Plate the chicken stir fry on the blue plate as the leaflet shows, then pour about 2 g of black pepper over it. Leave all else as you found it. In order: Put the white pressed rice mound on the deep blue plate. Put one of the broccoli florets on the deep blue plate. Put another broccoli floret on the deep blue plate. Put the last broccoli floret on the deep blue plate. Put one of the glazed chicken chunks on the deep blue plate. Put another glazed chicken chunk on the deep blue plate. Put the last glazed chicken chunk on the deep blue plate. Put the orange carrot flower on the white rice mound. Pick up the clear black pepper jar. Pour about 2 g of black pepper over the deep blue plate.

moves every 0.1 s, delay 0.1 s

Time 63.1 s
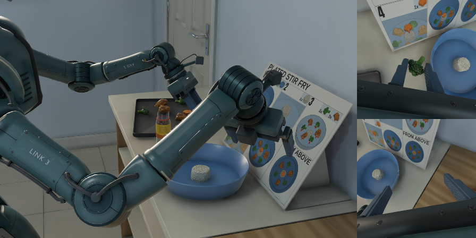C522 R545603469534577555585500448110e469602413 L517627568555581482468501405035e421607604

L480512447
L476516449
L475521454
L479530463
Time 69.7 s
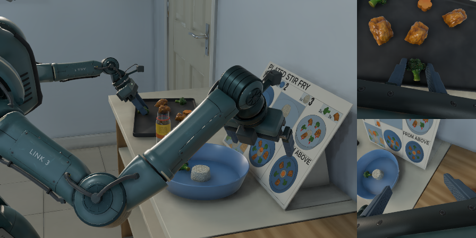C522 R545603469534577555585500448110e469603413 L468654652558581499498500400040e368608622

hold
L500498500500500500495
L500492501
L500483500500500500495
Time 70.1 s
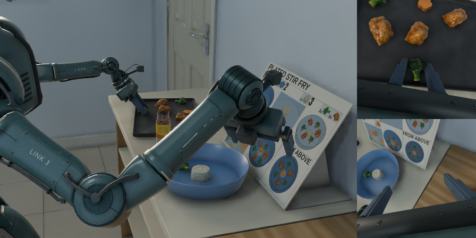C522 R545603469534577555585500448110e469603413 L468653652558581499498500400038e368608623

L500471500
L499463500500500500505
L500465500
L500474500
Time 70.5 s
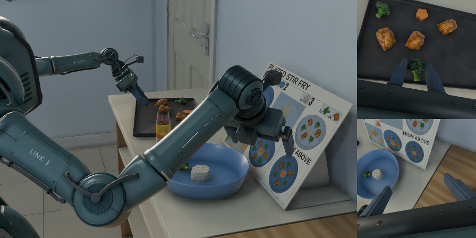C522 R545603469534577555585500448110e469603413 L468641652558581499499500400037e367602625

L500487500
Le502502499
L500500500
hold
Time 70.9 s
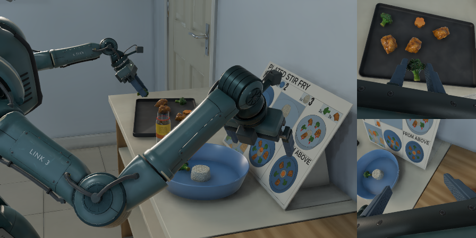C522 R545603469534577555585500448110e469602413 L468636652558581499498500400037e367601626

L501499499
L505495491
L510491481
L517486468500501501500
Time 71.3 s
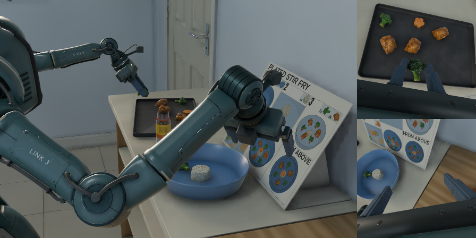C522 R545603469534577555585500448110e469602413 L469634650558581499499500400037e368601626

L522482459500502501500
L525481454
L526483452500502499500
L526484452
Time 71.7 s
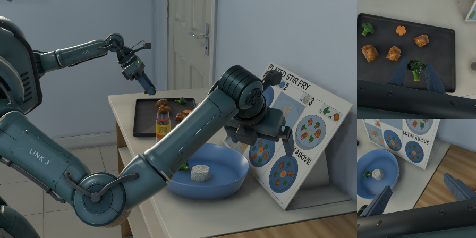C522 R545603469534577555585500448110e469602413 L480627630558582498496500400037e377604625

L526485452
L526487451500501500500e538512487
L527490450500502500500
L527493450
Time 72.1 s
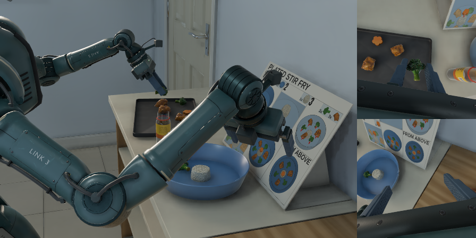C522 R545603469534577555585500448110e469602413 L492621610558582497495500400037e393608620

L527494450500502500500
L527496450
L527498451
L527501450499501500500
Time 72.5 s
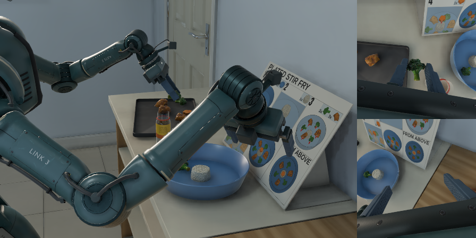C522 R545603469534577555585500448110e469602413 L502620591558582496493500400037e409610611

L527503450
L526506451500502499500
L526508451
L527511450e529503465
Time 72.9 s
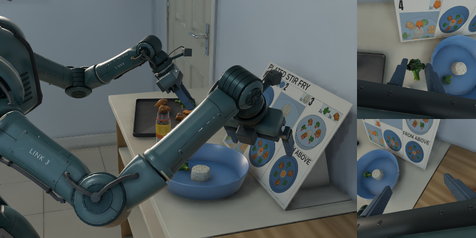C522 R545603469534577555585500448110e469602413 L513622571558582495491500400037e422610600

L527513450500501500500e527502463
L526514452500502500500e524500464
L525517453e521499464
L525521455e518498465
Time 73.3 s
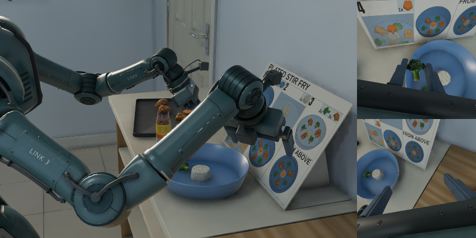C522 R545603469534577555585500448110e469602413 L526629547557582494489500401037e433611584

L523526458500501499500e517493472
L518533467e511496479
L512539479499501500500e506498488
L506539490e500503493
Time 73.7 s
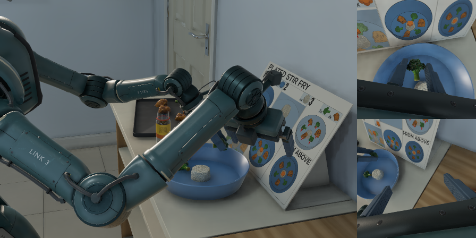C522 R545603469534577555585500448110e469603413 L533642533557582493488500401037e438609574

L502534497
L500526500
L500517501500500500513
L500508501
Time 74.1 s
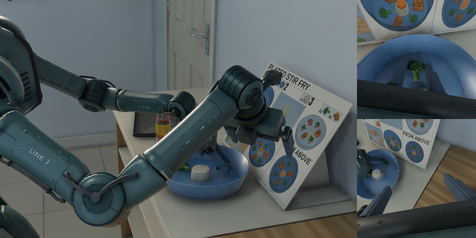C522 R545603469534577555585500448110e469602413 L534652532557582493488500401037e437611573

hold
hold
hold
hold
L497490501500499500500
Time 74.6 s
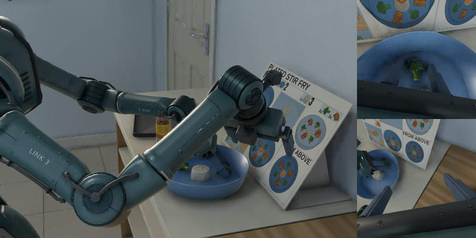C522 R545603469534577555585500448110e469602413 L534654532557582493488500401050e437611572

L493478502500497499500
L490465505500496499500
L488461511500495499500
L493467528500494499500
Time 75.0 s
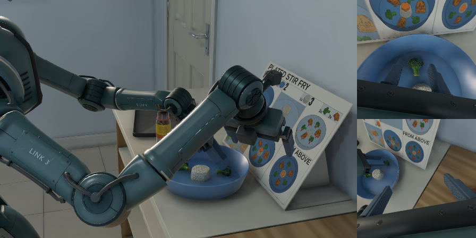C522 R545603469533577555585500448110e469602413 L531643534559581495492500400050e436609578

L499481544500493499500
L504492555500493500500
L505498557500494499500
L504501557500494499500
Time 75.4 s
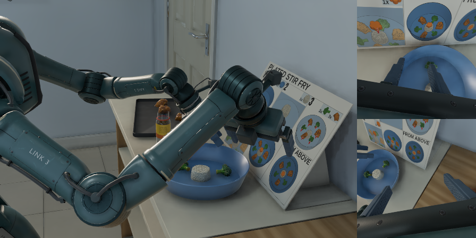C522 R545603469533577555585500448110e469602413 L530636553560580501502500400050e433607588

L503502557500494499500
L501502557500494499500
L499502557500494499500
L497502558500493499500
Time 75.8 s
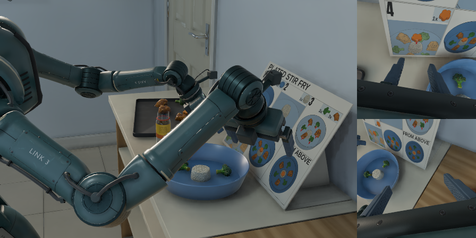C522 R545603469533577555585500448110e469602413 L531636577561579506510500401050e427606598

L496502557500493499500
L494502556500494499500
L492502556500494499500
L490501556501494499500
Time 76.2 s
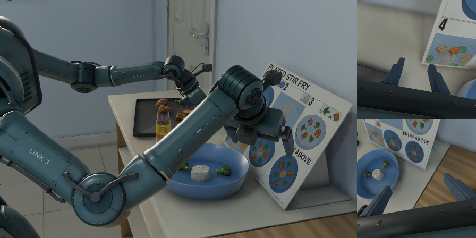C522 R545603469534577555585500448110e469602413 L529637601561578512519500402050e421605605

L488501556501493499500
L486501556500493499500
L484502556500494499500
L483502556501494499500
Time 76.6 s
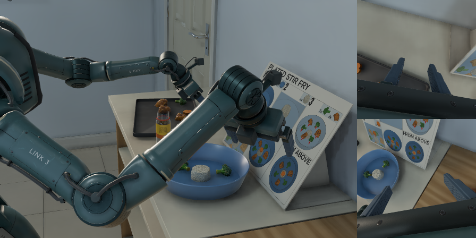C522 R545603469534577555585500448110e469602413 L523638624561578518529500404050e415603612

L482502553501494499500
L479502553500493499500
L477502553500493499500e485498510
L476502551501494499500e486499509
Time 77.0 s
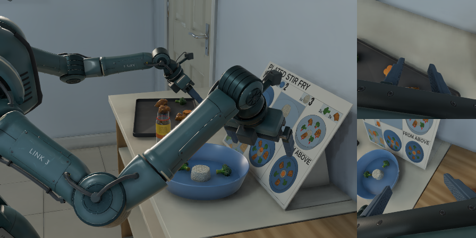C522 R545603469534577555585500448110e469602413 L513639650560576525538500408050e409601617

L475501552501494499500
L474501550501494499500
L475501547500494499500
L479502536500496499500
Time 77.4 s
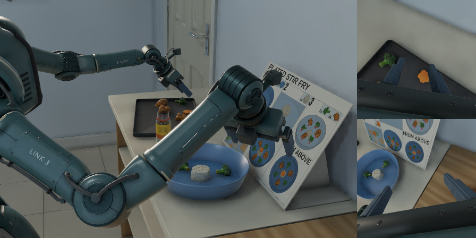C522 R545603469534577555585500448110e469603413 L503639670558575530546500411050e404599620

L485501525501497499500
L493501512501498500500
L498500504
hold
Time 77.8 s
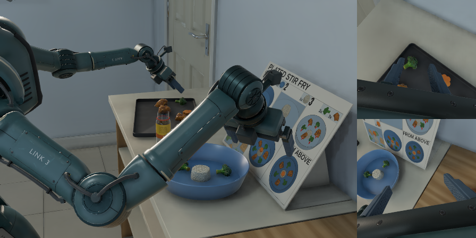C522 R545603469534577555585500448110e469603413 L499639677558575532549500413050e402598621

hold
L500501501500497500504
L501503502500493500500
L502505502500488500500
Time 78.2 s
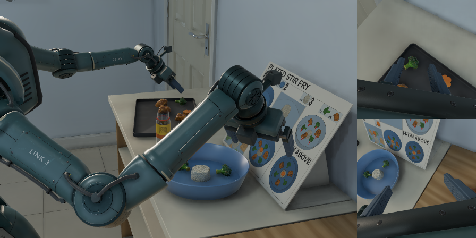C522 R545603469534577555585500448110e469603413 L499640677556575535553500415054e403599621

L502507503500484500500
L503511503500483500500
L504515505500484500500
L506520506500490500500
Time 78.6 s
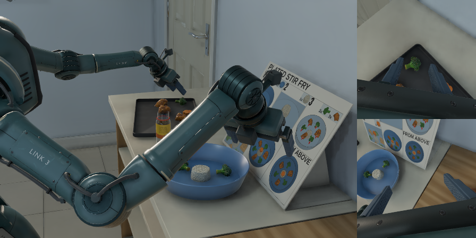C522 R545603469534577555585500448110e469603413 L500644679547575547571500429054e408600618

L507524507500496500500
L506521506500499500500
L504515504
L502507502
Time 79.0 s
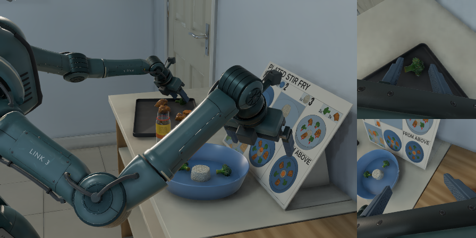C522 R545603469534577555585500448110e469603413 L502652681545575548573500432054e416599613

hold
hold
L500500500500500500495
hold
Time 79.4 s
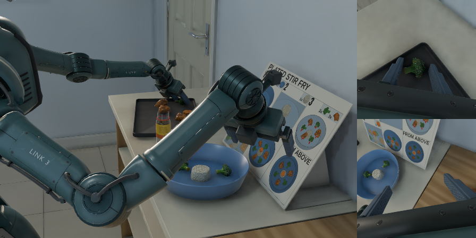C522 R545603469534577555585500448110e469603413 L502654681545575549573500432052e417599612

L500500500500500500495
L500500500500500500495
L500500500500500500495
L500500500500500500495
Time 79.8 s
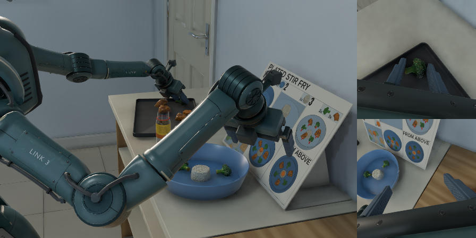C522 R545603469534577555585500448110e469603413 L502654681545575549573500432043e417599612

hold
L500500500500500500495
L500500500500500500495
L500500500500500500505
L500499500500500500505
L500492500
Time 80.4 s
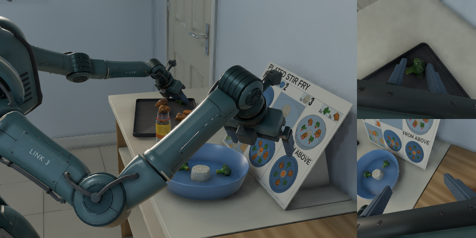C522 R545603469534577555585500448110e469603413 L502654681545575549573500432040e417599612

L499483500500500500505
L499471500
L499463500
L500465500
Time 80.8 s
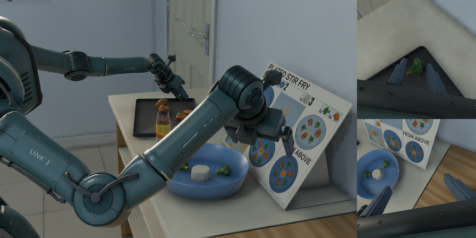C522 R545603469534577555585500448110e469603413 L502643681545575549573500432040e413597616

L500474500
L500487500
L501495500
hold
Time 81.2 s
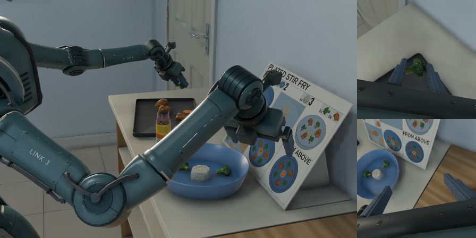C522 R545603469534577555585500448110e469603413 L502636681545575549573500432040e412595617

L500500500
hold
L500500498
L501497489500503500500
L502493477500507500500
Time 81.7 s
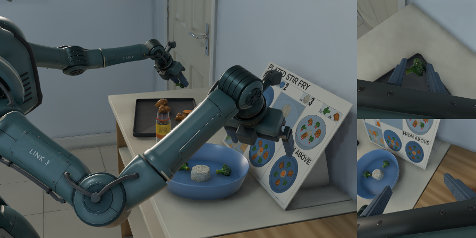C522 R545603469534577555585500448110e469603413 L502635681545575548573500432040e411595618

L503487462500512500500
L504484450500516500500
L504483443499518501500
L504484442499518501500
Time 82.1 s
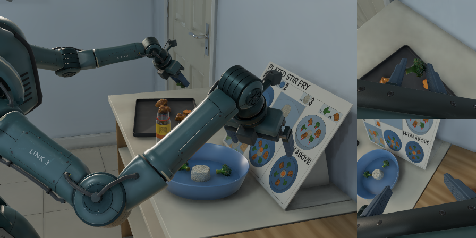C522 R545603469533577555585500448110e469603413 L504629661555575538557500418040e402598621

L505485441500518500500
L505487441500519500500e494505500
L504489440500519500500
L504489439499519500500
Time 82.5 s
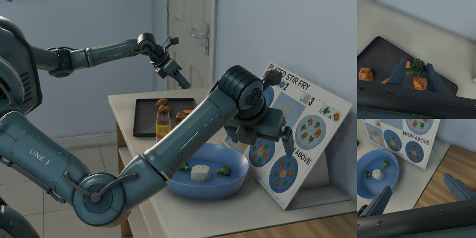C522 R545603469533577555585500448110e469602413 L506624639562575524536501407040e399599622

L504491439499518500500
L504493439500519500500
L504495438500519500500
L504496439500519500500
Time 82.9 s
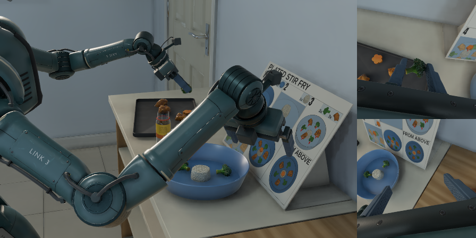C522 R545603469533577555585500448110e469602413 L508620611566575505507500400040e401601621

L504497439500519500500
L503499439500519500500
L503501440500518500500
L502503440500519500500
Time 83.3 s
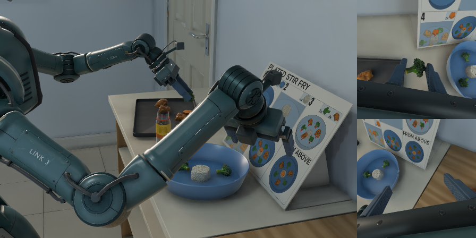C522 R545603469534577555585500448110e469602413 L509619588565575489483500401040e408603616

L502504441500518500500
L502506440500518500500
L502508440500518500500
L502509440500519500500
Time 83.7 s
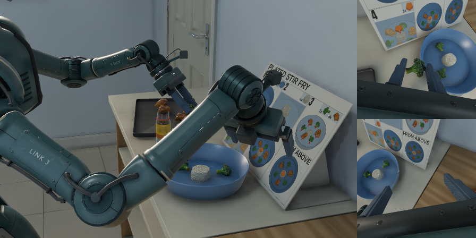C522 R545603469534577555585500448110e469602413 L511622563560575472458500409040e416605609

L502510441499518500500
L502512442499518500500
L501514443500518500500
L501515443500518500500
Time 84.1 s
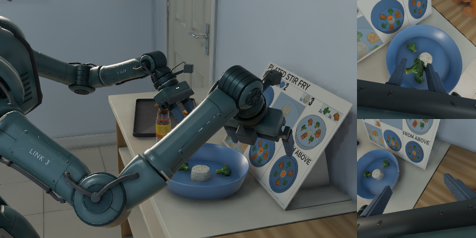C522 R545603469534577555585500448110e469602413 L512627535549575455432500426040e425608599

L501518444500517500500
L501522448500516500500
L501531459500513500500
L501537473500508499500
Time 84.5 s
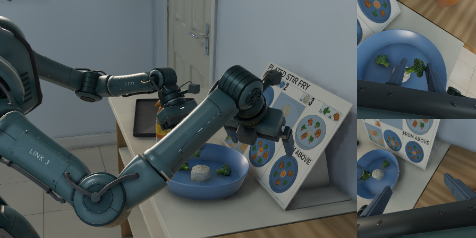C522 R545603469534577555585500448110e469602413 L512635515538575446418499442040e433610586

L500539487500504499500
L500534495
L500525499
L500517500500500500513
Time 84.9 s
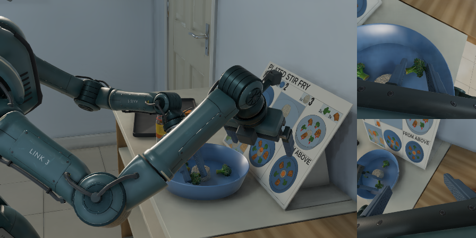C522 R545603469534577555585500448110e469602413 L512650509535575444415500447040e431615582

L500509501
hold
hold
hold
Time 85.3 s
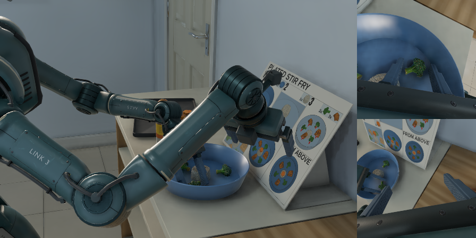C522 R545603469534577555585500448110e469602413 L512653510535575444415500447053e430616581

hold
L499489504500496500500
L497478508500492501500
L496467513500489501500e496495514
L497462519500486501510e496494515
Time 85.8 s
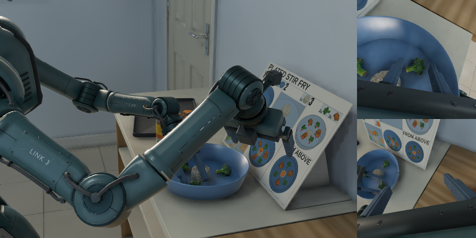C522 R545603469534577555585500448110e469602413 L511647512539575447419500441053e430614585

L504465529501483501500
L513473539501482501500
L522482546501482500500
L527489549500482500500
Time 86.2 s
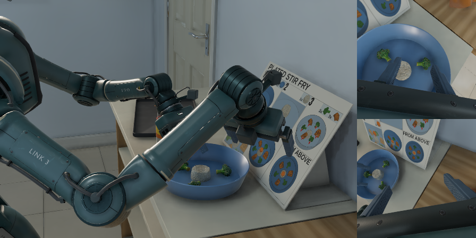C522 R545603469533577555585500448110e469602413 L514634525550576458436500423063e429610592

L529492551500482501500
L528493552500482501500
L526492552501482501500
L524493553501481501500
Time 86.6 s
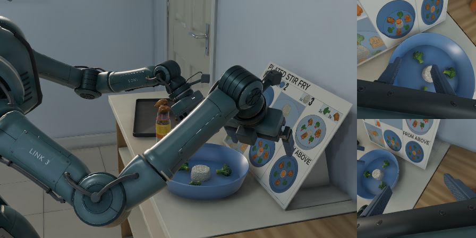C522 R545603469534577555585500448110e469602413 L527630550559577475462499408063e430606595

L521493553501481501500
L517495553500480501500
L512496551500481500500
L508498551500481500500
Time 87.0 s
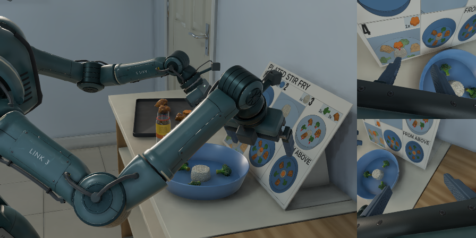C522 R545603469534577555585500448110e469602413 L534628569562578490485499401063e430602597

L504498550500481501500
L500499548500481501500
L495500548500480501500
L490502548500480501500
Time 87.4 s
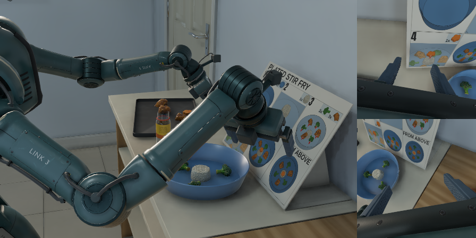C522 R545603469534577555585500448110e469602413 L535627590561579508513499401063e429599601

L486503546500481501500
L482505545500481501500
L478506543500481501500
L474506544500481501500
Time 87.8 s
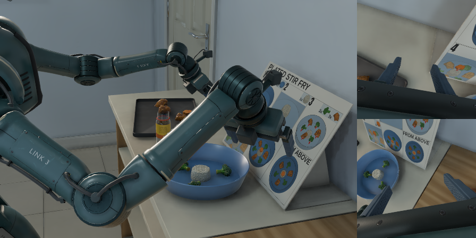C522 R545603469534577555585500448110e469602413 L528629609556579524540500408063e424600606

L470507543499481501500
L465509541499481501500
L462510539500481501500e475509514
L458511538500481501500
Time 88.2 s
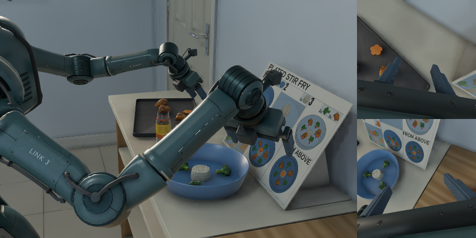C522 R545603469533577555585500448110e469602413 L512632629545580540567500425063e415602612

L456512537499482501500
L454512537499482501500
L456512534499483501500
L459511532499484501500
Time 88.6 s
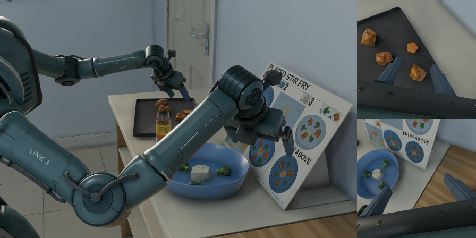C522 R545603469533577555585500448110e469602413 L496636642534581548582500443063e402604619

L466509526499487501500
L476506517499490501500
L488503508
hold
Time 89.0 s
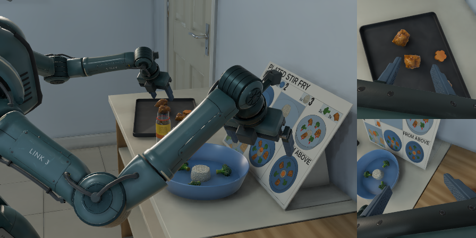C522 R545603469534577555585500448110e469602413 L483639652525582552591500458063e395604621

hold
hold
hold
L503510504
L505520507
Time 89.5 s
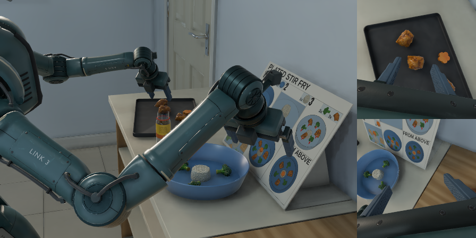C522 R545603469534577555585500448110e469602413 L483641653524582552591500458063e396604621

L506528508
L505528508
L504523507
L502516505
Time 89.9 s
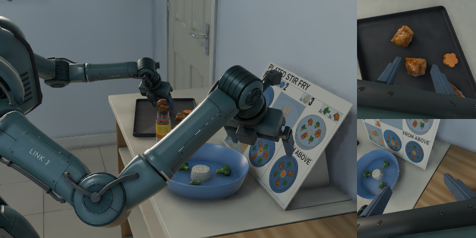C522 R545603469534577555585500448110e469602413 L485652656524582552591500458063e398607619

L501508502
hold
hold
L500499500500500500493
hold
